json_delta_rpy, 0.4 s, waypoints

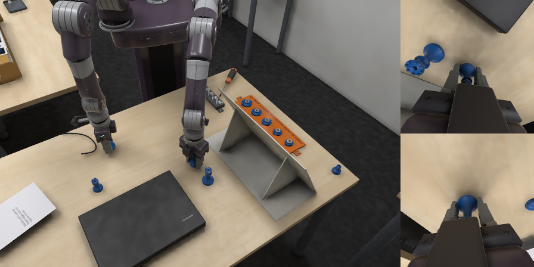R 339 -339 30, -1 0 -100, 99 -15 -1, 45. L 526 -55 27, 0 1 -100, -85 -53 0, 37. Base. Camera 1168 -278 942, -62 24 -75, 35 94 0

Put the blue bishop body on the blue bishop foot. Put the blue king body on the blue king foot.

{"right": {"position": {"x": -0.8, "y": -0.9, "z": 54.2}, "rotation": {"roll": 0.1, "pitch": 0.1, "yaw": 0.0}, "grip": 0.38}, "left": {"position": {"x": -58.2, "y": -8.1, "z": 72.6}, "rotation": {"roll": 0.1, "pitch": 0.3, "yaw": 0.0}, "grip": 0.29}, "base": {"forward": -0.2, "left": 0.0, "turn_left": 0.0}}
